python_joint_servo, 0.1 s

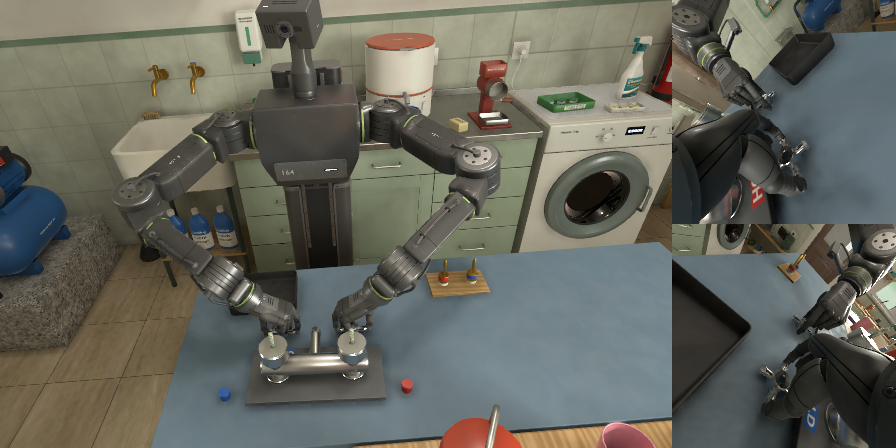R joints 77 39 -94 91 107 -50 -49, 507 -76 17, 0 0 -100, 2 100 0, 37, tips 12 5 105, 12 72 106, 5 37 53, -9 35 47, -18 35 42. L joints 87 38 -108 89 120 -44 -58, 510 82 18, 0 0 -100, 2 100 0, 37, tips 13 -6 105, 13 -73 105, 5 -38 53, -9 -36 47, -18 -35 43. Torso joints 678. Base. Camera 1136 67 735, -82 -1 -57, 3 100 -6
right.servo_j([1.352, 0.683, -1.644, 1.580, 1.873, -0.873, -0.853])
right.gripper.move(0.037)
right.move_thumb(0.012, 0.005, 0.105)
right.move_index(0.012, 0.072, 0.106)
right.move_middle(0.005, 0.037, 0.053)
right.move_ring(-0.009, 0.035, 0.047)
right.move_little(-0.018, 0.035, 0.042)
left.servo_j([1.514, 0.660, -1.880, 1.550, 2.101, -0.776, -1.006])
left.gripper.move(0.037)
left.move_thumb(0.013, -0.006, 0.105)
left.move_index(0.013, -0.073, 0.105)
left.move_middle(0.005, -0.038, 0.053)
left.move_ring(-0.009, -0.036, 0.047)
left.move_little(-0.018, -0.035, 0.043)
torso.move(0.678)
base.move(0.000, 0.000, 0.000)

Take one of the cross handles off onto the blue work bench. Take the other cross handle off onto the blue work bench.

right.servo_j([1.351, 0.682, -1.644, 1.578, 1.873, -0.873, -0.854])
right.gripper.move(0.022)
right.move_thumb(0.012, 0.013, 0.104)
right.move_index(0.013, 0.064, 0.105)
right.move_ring(-0.009, 0.036, 0.047)
right.move_little(-0.018, 0.034, 0.043)
left.servo_j([1.512, 0.659, -1.880, 1.548, 2.101, -0.775, -1.008])
left.gripper.move(0.022)
left.move_thumb(0.013, -0.014, 0.105)
left.move_index(0.013, -0.065, 0.105)
left.move_middle(0.005, -0.038, 0.052)
left.move_ring(-0.009, -0.035, 0.047)
